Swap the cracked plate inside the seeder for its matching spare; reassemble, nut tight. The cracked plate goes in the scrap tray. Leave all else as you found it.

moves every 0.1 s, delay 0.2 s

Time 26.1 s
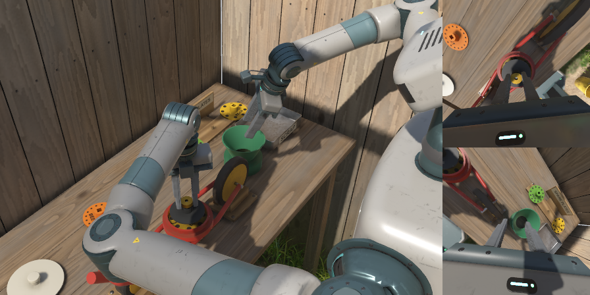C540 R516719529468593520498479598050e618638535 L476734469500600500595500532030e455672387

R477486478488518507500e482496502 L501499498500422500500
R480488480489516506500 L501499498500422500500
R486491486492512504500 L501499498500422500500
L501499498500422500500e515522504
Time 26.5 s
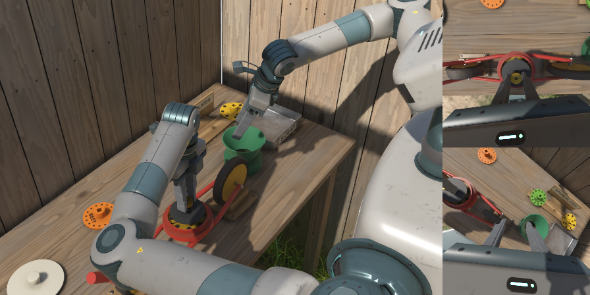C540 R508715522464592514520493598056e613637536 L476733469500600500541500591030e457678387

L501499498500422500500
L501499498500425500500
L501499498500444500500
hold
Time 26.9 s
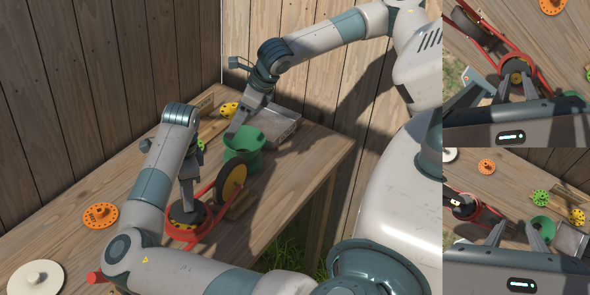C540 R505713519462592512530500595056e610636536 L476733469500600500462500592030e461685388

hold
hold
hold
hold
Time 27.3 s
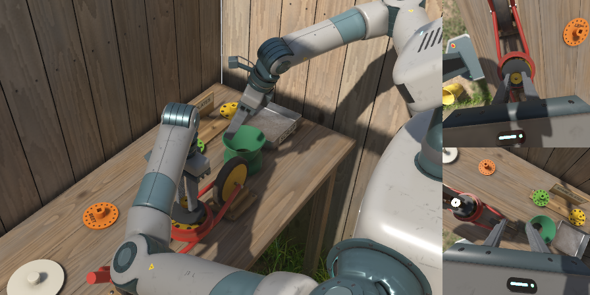C540 R505713519462592512530500595056e610636536 L476733469500600500424500565030e464688388

L500499498500500500510
L500499498500502500500e497494501
L500499498500506500500e493488500
L500498499500513501500e489482500
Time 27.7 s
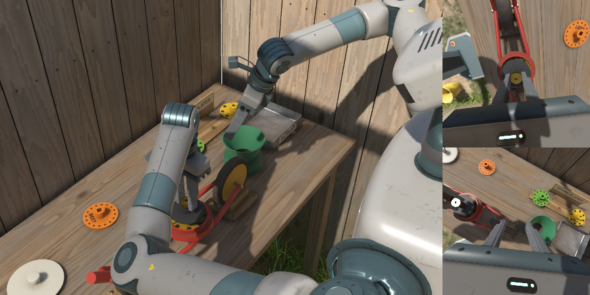C540 R505713519462592512530500595056e610636536 L476733469501600500423501563032e464689388

R500499498 L500499499500531500500e484473499
L500499499500551500500
L500498498500567500500
L500499498500575500500
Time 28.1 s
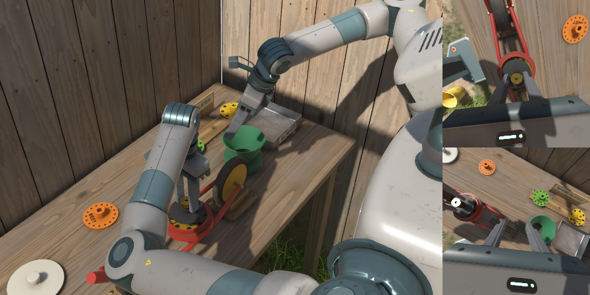C540 R505713519462592512530500595056e610636536 L476734469500600500431500572040e461684388

L501498498500577500500
L501499498500578499500
L500499498500579499500
L500499498500579500500
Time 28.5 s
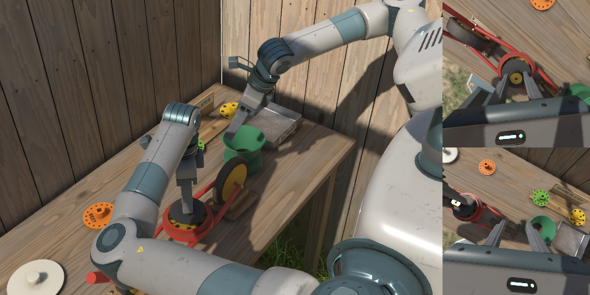C540 R505713519462592512530500595056e610636536 L476733469500600499496501600040e456676387

L500499499500579500500
L500498499500579500500
L500499499500579500500
L500499498500579499500
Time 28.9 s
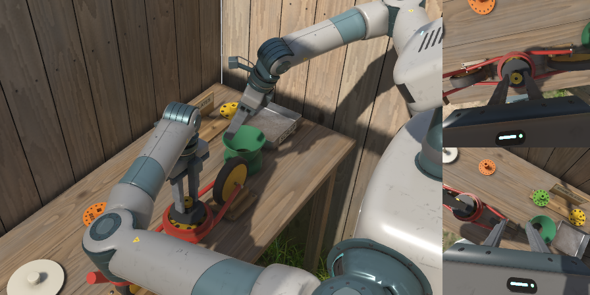C540 R505713519462592512530500595056e610636536 L476733469499600500571501571040e454670387

L500499498500579499500
L501499498500579499500
L501498499500579500500
L501499499500580500500
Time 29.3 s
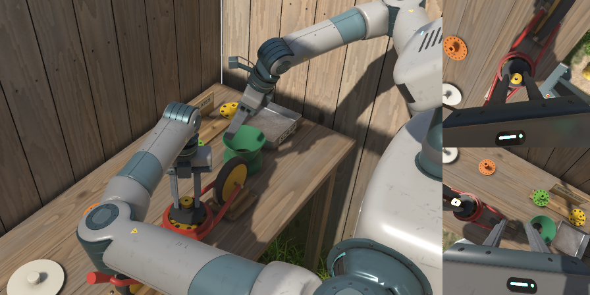C540 R505713519462592512530500595056e610636536 L476734469500600500600500495040e452666387

L500498499500580500500
L500499499500579500500
L501499498500579500500e500495502
L500499498500579500500
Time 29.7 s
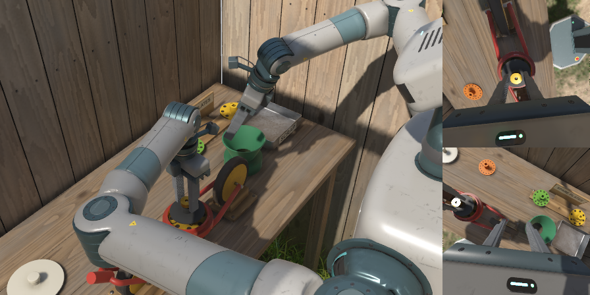C540 R505713519462592512530500595056e610636536 L476733470500600500564500423040e451661388

L501499498500579500500
L501499499500579500500
L501499498500579500500
L501499498500580500500
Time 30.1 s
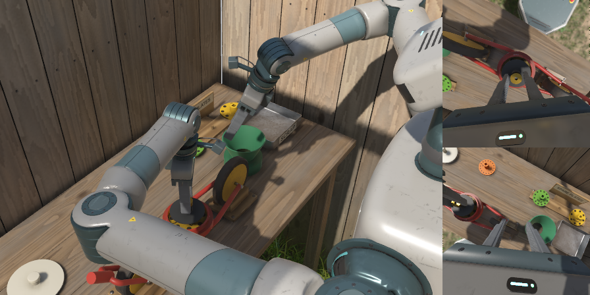C540 R505713519462592512530500595056e610636536 L476733469500600500486500401040e451659388

L500498499500580500500
L500498498500576500500
L500499498500556500500
L500499499500533500460
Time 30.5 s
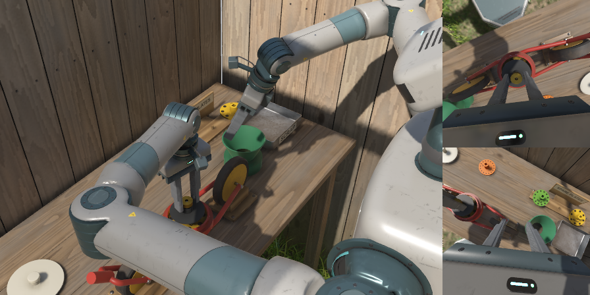C540 R505713519462592512530500595056e610636536 L476733469500600500417500444040e450656388

hold
L501499499500503500500
L501499499500496500500
L501499499500488500500
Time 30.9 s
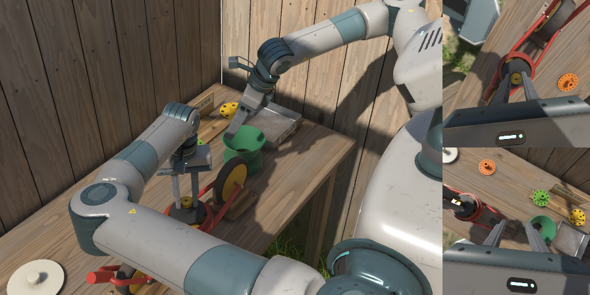C540 R505713519462592512530500595056e610636536 L476733469500600500401500488030e450655388

L501499499500469500500
L501499499500449500500
L501499499500433500500
L501499499500425500500
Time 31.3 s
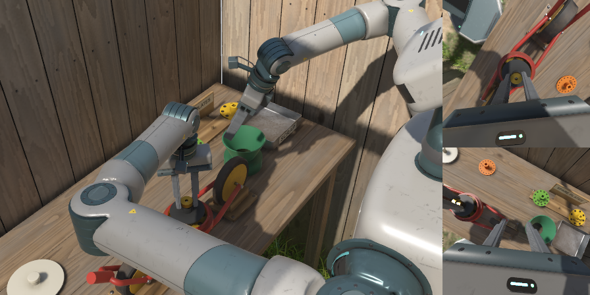C540 R505713519462592512530500595056e610636536 L476733469500600500402500478030e450655388

L500499499500422500500
L500499499500421500500
L500499499500421500500e503513500
L500499499500421500500
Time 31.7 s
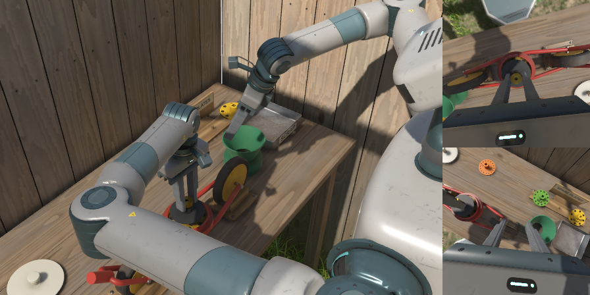C540 R505713519462592512530500595056e610636536 L476733469500600500441500419030e451657388

L500499498500421500500
L500499498500421500500
L500499498500421500500
L500499498500420500500
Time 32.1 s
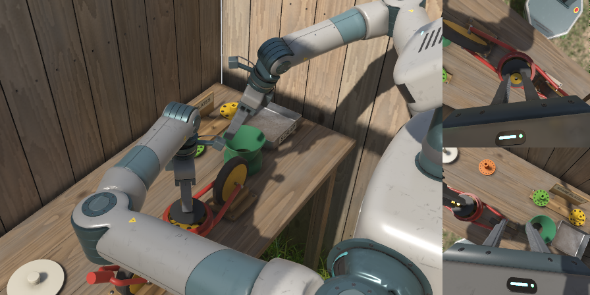C540 R505713519462592512530500595056e610636536 L476733469500600500520500402030e451660388

L500499498500420500500
L500499498500420500500
L501499498500421500500
L501499498500421500500
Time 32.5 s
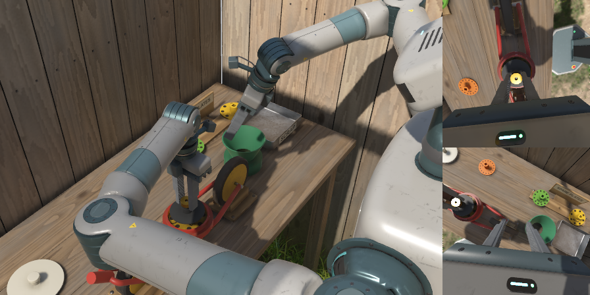C540 R505713519462592512530500595056e610636536 L476733470500600500586500449030e452663387

L501499498500421500500
L501499498500421500500
L501499498500421500500e507518501
L501499498500421500500
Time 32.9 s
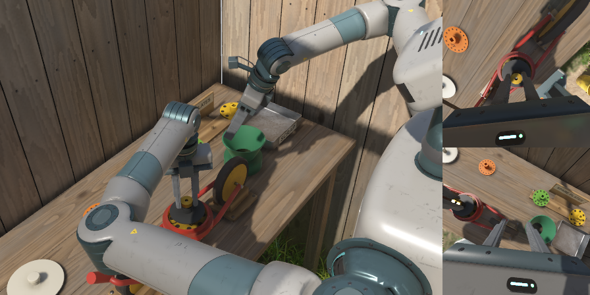C540 R505713519462592512530500595056e610636536 L476733470500600500596500529030e453667387

L501499498500420500500
L501499498500420500500
L501498498500420500500
L501498498500421500500
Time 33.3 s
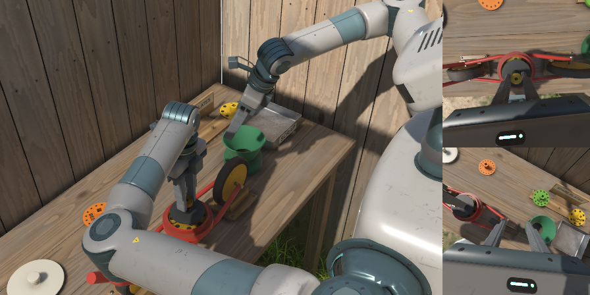C540 R505713519462592512530500595056e610636536 L476733469500600500543500590030e454672387

L501498498500421500500
L501498498500425500500
L501499498500444500500e510516503
L501499499500466500500
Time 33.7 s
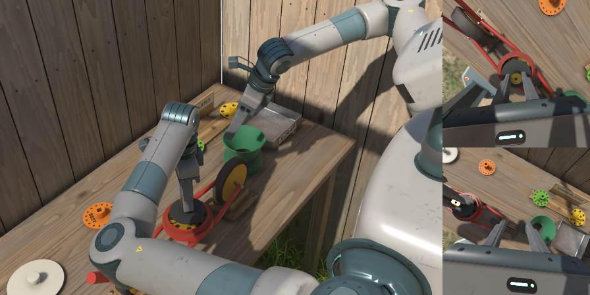C540 R505713519462592512530500595056e610636536 L476733469500600499462501593030e457677387

hold
hold
hold
hold
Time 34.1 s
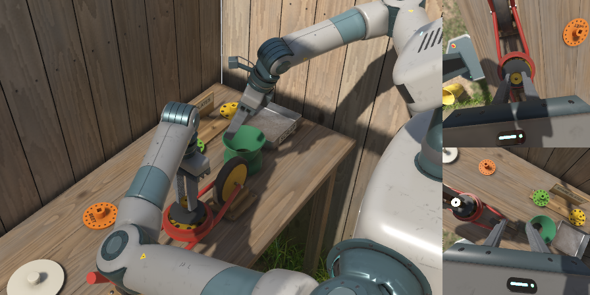C540 R505713519462592512530500595056e610636536 L476733469500600500424501564030e459681387

L501499499500501500510
L501499499500502500500
L501499498500506500500
L500499498500512500500
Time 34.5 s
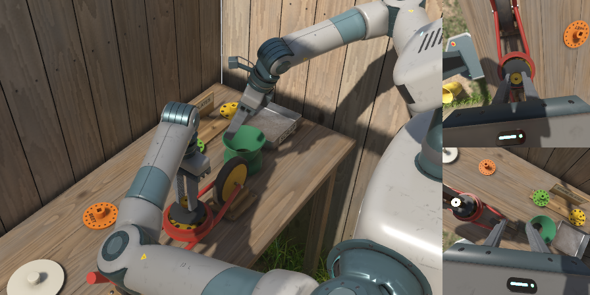C540 R505713519462592512530500595056e610636536 L476733469500600500423501563032e459681387

L500498498500531500500
L500498498500551500500
L500498498500567500500
L500499498500574500500
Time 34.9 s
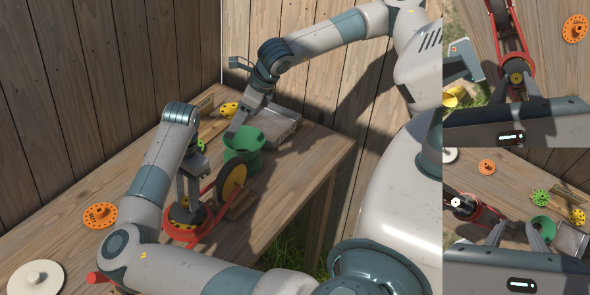C540 R505713519462592512530500595056e610636536 L476733469500600499428501569040e459681387

L501499499501577500500
L500499499500579500500
L500499499500579500500
L500499498500579499500
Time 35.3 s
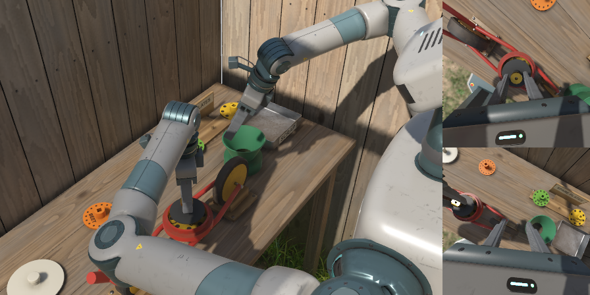C540 R505713519462592512530500595056e610636536 L476733469500600499495501600040e456675387

L500499498500579499500
L500499498500579499500
L500498498500579500500
L500499499500579500500
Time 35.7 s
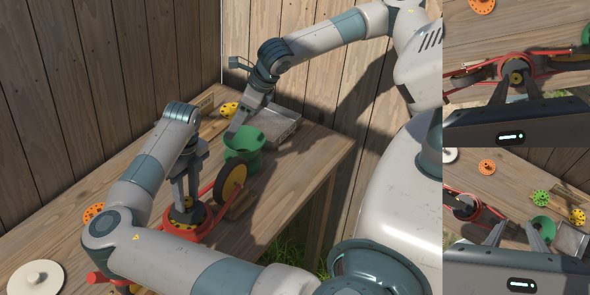C540 R505713519462592512530500595056e610636536 L476733469500600499571501571040e454669387

L501499499500579500500e498489501
L501499499500579500500
L501499498500580499500
L501498498500580499500
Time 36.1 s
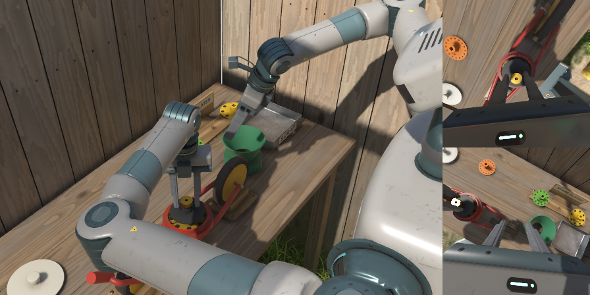C540 R505713519462592512530500595056e610636536 L476733470499600500600501495040e452664388

L500498498500579500500
L500499499500579500500
L501499499500579500500
L500499499500579500500
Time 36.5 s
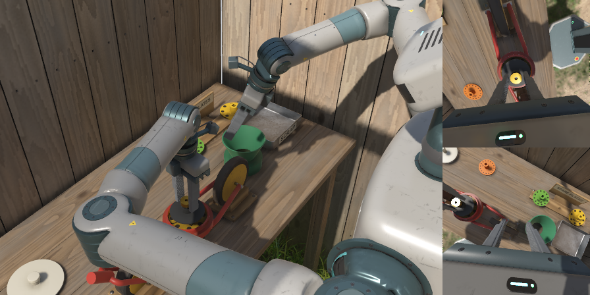C540 R505713519462592512530500595056e610636536 L476733469500600500564500423040e451661387

L501499499500579500500
L501499498500579500500
L500499498500579500500
L500498498500580500500
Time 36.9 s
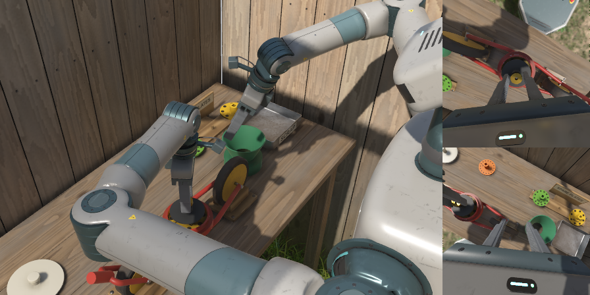C540 R505713519462592512530500595056e610636536 L476733470500600500486500401040e451658388

L500499498500580500500
L501499498500576500500
L501499499500556500500
L501499499500533500460
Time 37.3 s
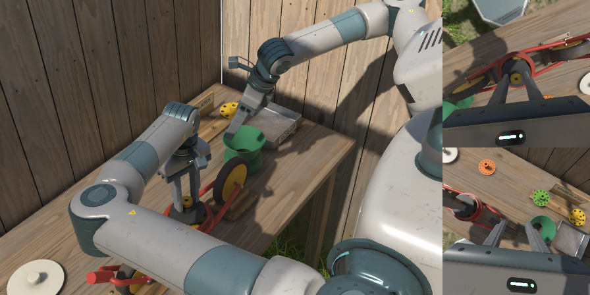C540 R505713519462592512530500595056e610636536 L476733469500600500417500444040e450655388

hold
L500499498500503500500
L501499498500496500500
L501499498500488500500
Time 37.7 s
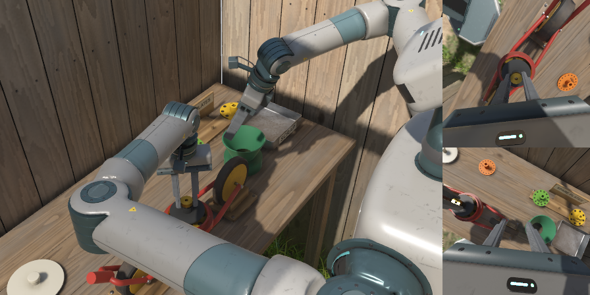C540 R505713519462592512530500595056e610636536 L476733469500600500401500488031e450654388

L501499499500469500500e502509500
L501499499500449500500
L501499499500433500500
L501499499500425500500
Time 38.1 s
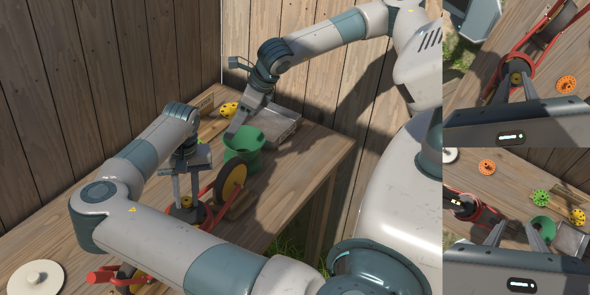C540 R505713519462592512530500595056e610636536 L476733469500600500402500478030e450654388

L501499499500422500500
L501499499500421500500
L500499498500421500500
L500499498500421500500
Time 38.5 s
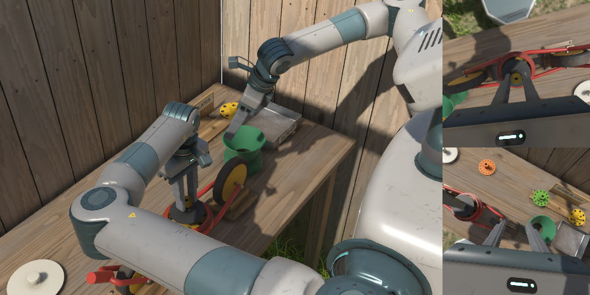C540 R505713519462592512530500595056e610636536 L476733469500600500441500419030e451657388

L500499498500421500500
L500499498500421500500
L501499498500421500500
L501499498500421500500
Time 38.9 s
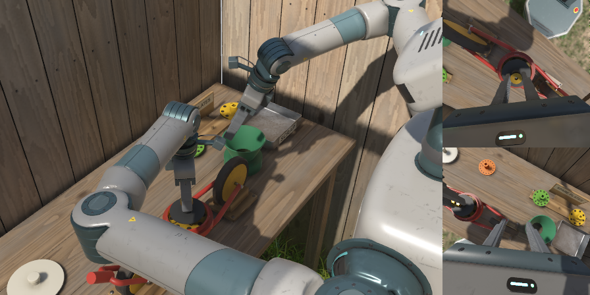C540 R505713519462592512530500595056e610636536 L476733469500600500520500402030e451660388

L501499498500420500500
L501499498500420500500
L501498498500420500500
L501498498500421500500
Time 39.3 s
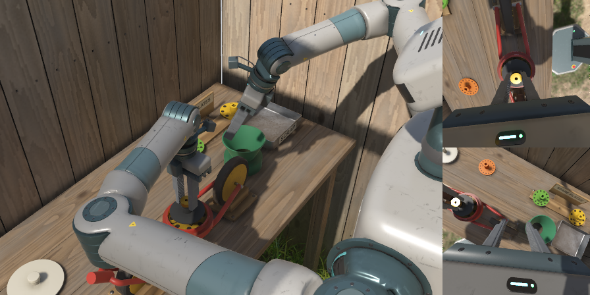C540 R505713519462592512530500595056e610636536 L476733470500600500586500449030e452663387

L501498498500421500500e506516501
L501498498500421500500
L501498498500421500500
L501498498500421500500
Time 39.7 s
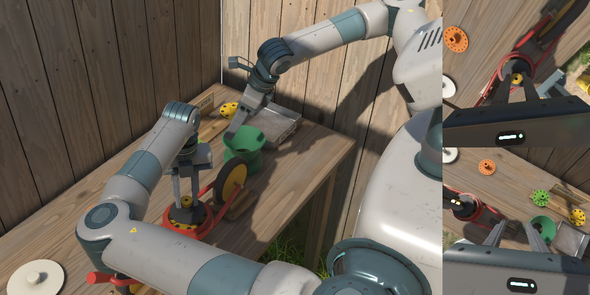C540 R505713519462592512530500595056e610636536 L476733470500600500598500519030e452666387

L501498498500421500500
L501498498500420500500
L501498498500420500500
L501498498500420500500
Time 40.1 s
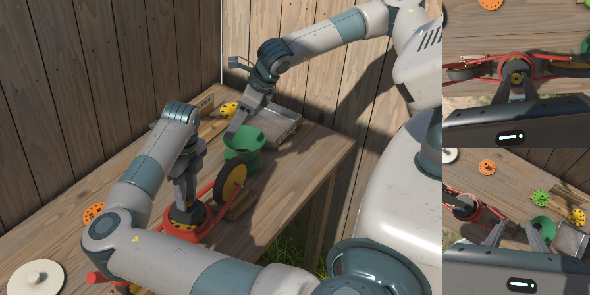C540 R505713519462592512530500595056e610636536 L476733469500600500543500590030e454671387

L501498498500421500500e511521503
L501498498500425500500
L501498498500444500500
L501498498500466500500
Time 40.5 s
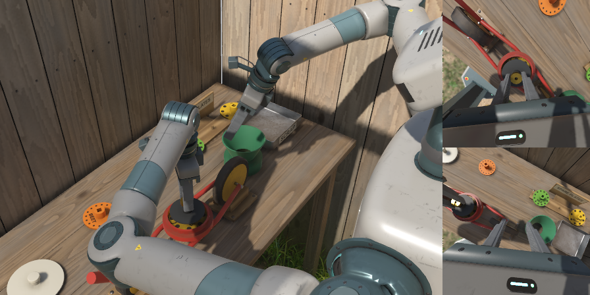C540 R505713519462592512530500595056e610636536 L476733469500600500462500593030e456676387

hold
hold
hold
hold
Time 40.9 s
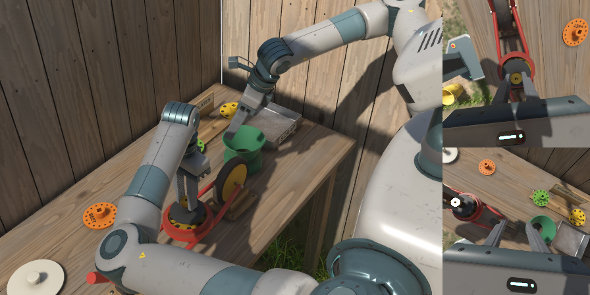C540 R505713519462592512530500595056e610636536 L476733469500600500423500564030e458681387

L501499498500501500510
L501499498500502500500
L501499499500506500500
L500499499500513500500
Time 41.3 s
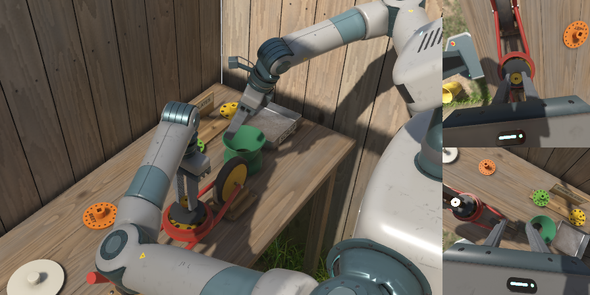C540 R505713519462592512530500595056e610636536 L476733469500600500422500563039e458681387

L500499499500532500500
L500499499500551500500
L500499498500567500500
L500498498500574500500
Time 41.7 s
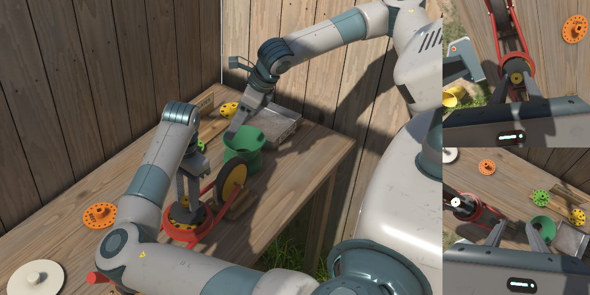C540 R505713519462592512530500595056e610636536 L476733469500600500427500569040e458680387

L500498498500578500500
L500499498500579500500
L500499499500579500500
L500499499500579500500
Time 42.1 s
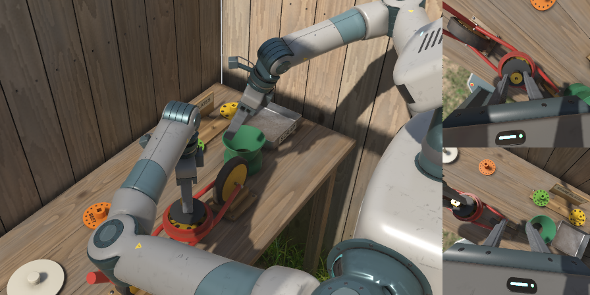C540 R505713519462592512530500595056e610636536 L476733469500600499485501599040e455674387

L500498499500579499500
L500499498500579499500
L500499498500579499500
L501499498500579500500
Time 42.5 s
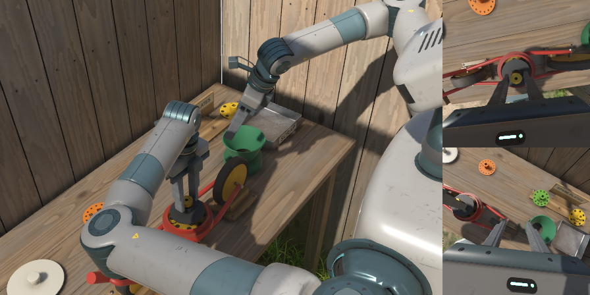C540 R505713519462592512530500595056e610636536 L476733469499600499571501571040e453669387

L501499499500579500500
L501498499500579500500
L501499499500579500500
L500498499500579499500e499492501
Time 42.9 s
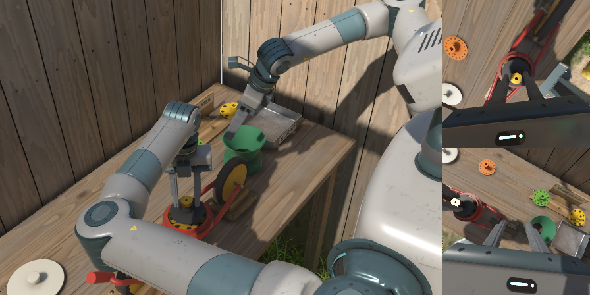C540 R505713519462592512530500595056e610636536 L476733469499600500600501495040e452664388

L500499498500579499500
L500499498500579499500
L500499498500580500500
L501499498500580500500
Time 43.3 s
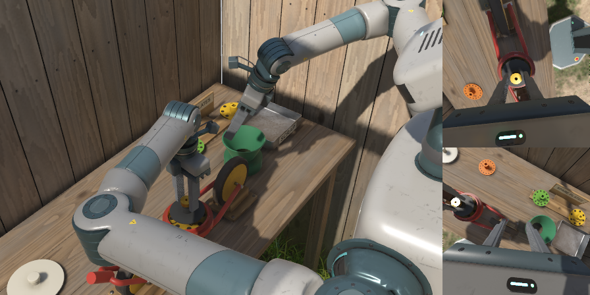C540 R505713519462592512530500595056e610636536 L476733469500600500564500423040e451661388

L501499499500580500500
L501499499500579500500
L500499499500579500500
L501498499500579500500
